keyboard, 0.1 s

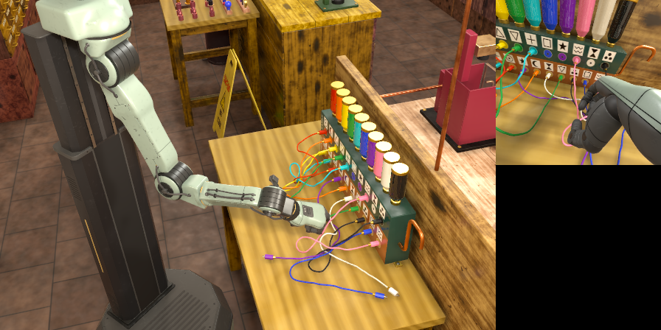R 116 1218 1252, -6 92 40, 100 5 3, 13, tips 22 34 129, 24 79 130, 8 53 89, -14 48 80. Base. Camera 1331, -4 61 79, 100 6 0

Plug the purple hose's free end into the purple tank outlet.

> a7 f3 s3 q4
